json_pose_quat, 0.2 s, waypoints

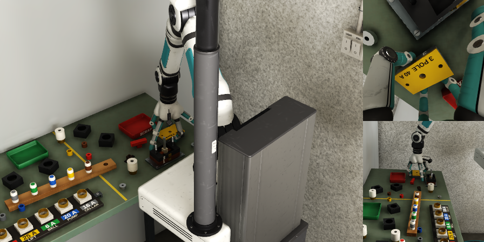R 495 -217 15, 0 0 -100, 99 -11 0, 59, tips 0 -37 146, 107 -35 134, 22 31 146, -22 31 146, -107 -35 134. Base. Camera -748 928 1250, 59 -57 -57, -70 -71 -1
{"arm": {"position": [0.495, -0.217, 0.015], "rotation": [0.001, -0.744, -0.668, 0.002], "gripper": 0.059, "thumb": [0.000, -0.037, 0.146], "index": [0.107, -0.035, 0.134], "middle": [0.022, 0.031, 0.146], "ring": [-0.022, 0.031, 0.146], "little": [-0.107, -0.035, 0.134]}, "base": [0.000, 0.000, 0.000]}

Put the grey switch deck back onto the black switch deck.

{"arm": {"position": [0.495, -0.217, 0.055], "rotation": [0.001, -0.745, -0.668, 0.000], "gripper": 0.045, "thumb": [0.000, -0.027, 0.142], "index": [0.098, -0.032, 0.141], "middle": [0.018, 0.024, 0.143], "ring": [-0.016, 0.022, 0.143], "little": [-0.098, -0.032, 0.141]}}
